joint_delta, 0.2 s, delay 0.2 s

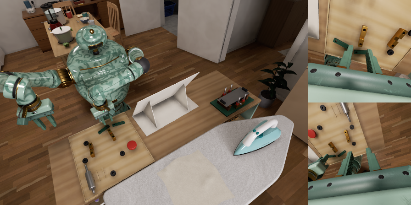R joints 154 45 -122 79 -107 133 -14, 508 -339 328, 0 -1 -100, -13 -99 1, 32. L joints 120 -8 -96 74 -103 105 53, 465 -109 148, 0 -1 -100, 10 -99 1, 32. Torso joints 240. Base. Camera 1129 -139 889, -62 31 -72, 50 86 -6

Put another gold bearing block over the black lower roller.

R500501500501500500500500 L430486469507467435548500
